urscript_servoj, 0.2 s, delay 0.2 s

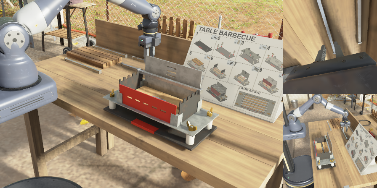R joints 15 63 53 0 64 -104, 639 -157 83, 0 0 -100, 100 -2 0, 30. Torso joints 533. Base. Camera -437 -985 582, 69 56 -45, 64 -77 2
servoj([0.2675, 1.0955, 0.9277, 0.0042, 1.1177, -1.8195])
rq_move(186)
set_torso([0.533])
set_base([0.000, 0.000, 0.0000])

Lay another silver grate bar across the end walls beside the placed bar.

servoj([0.2580, 1.1366, 0.9122, 0.0043, 1.0929, -1.8098])
set_base([0.000, 0.000, 0.0001])
